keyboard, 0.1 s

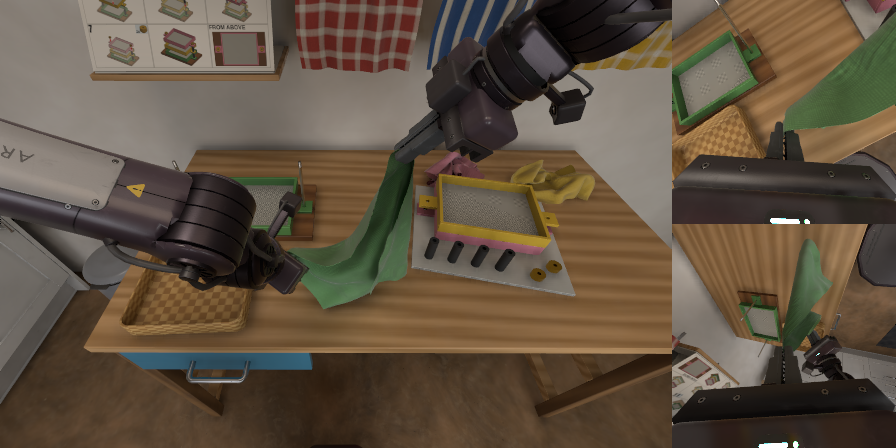R 90 214 327, -50 81 29, 0 34 -94, 2. L -92 440 315, 9 83 56, 81 26 -52, 2. Base. Head 0 47. Camera 596, 0 73 68, 100 0 0

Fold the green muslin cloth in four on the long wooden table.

R> d3 f1 s3 x2 L> a6 r13 s3 e3 j2 x2
